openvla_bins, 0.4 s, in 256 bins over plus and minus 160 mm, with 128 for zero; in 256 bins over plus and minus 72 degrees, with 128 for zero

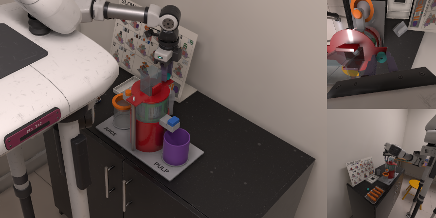R 10 -118 1657, -4 76 65, 45 -57 69, 27. Base. Camera 1267, 5 -75 -66

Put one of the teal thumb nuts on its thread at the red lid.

128 128 128 126 161 157 50 128 128 128
